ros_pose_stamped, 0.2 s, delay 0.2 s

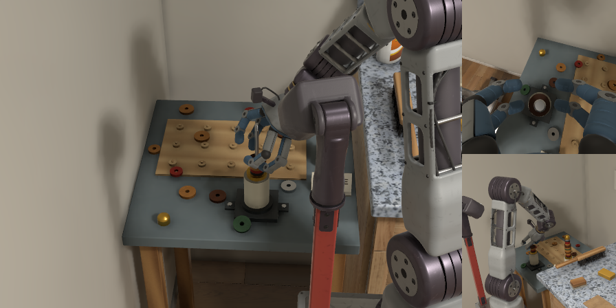R 608 326 139, -21 61 -77, 94 34 1, 47, tips 19 -31 131, 18 31 130, -18 32 130, -18 -32 130. Camera -563 249 1118, 77 7 -64, 8 -100 -2
pose: {position: {x: 0.6077, y: 0.3265, z: 0.1393}, orientation: {x: -0.539, y: -0.770, z: -0.199, w: 0.278}}
gripper: {position: 0.0466}
thumb: {thumb_x: 0.0185, thumb_y: -0.0314, thumb_z: 0.1310}
index: {index_x: 0.0184, index_y: 0.0312, index_z: 0.1304}
middle: {middle_x: -0.0184, middle_y: 0.0315, middle_z: 0.1304}
ring: {ring_x: -0.0184, ring_y: -0.0316, ring_z: 0.1303}

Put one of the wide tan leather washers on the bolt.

pose: {position: {x: 0.6106, y: 0.3370, z: 0.1710}, orientation: {x: -0.539, y: -0.770, z: -0.199, w: 0.278}}
gripper: {position: 0.0467}
thumb: {thumb_x: 0.0185, thumb_y: -0.0313, thumb_z: 0.1310}
index: {index_x: 0.0184, index_y: 0.0312, index_z: 0.1306}
middle: {middle_x: -0.0184, middle_y: 0.0316, middle_z: 0.1307}
ring: {ring_x: -0.0184, ring_y: -0.0316, ring_z: 0.1306}
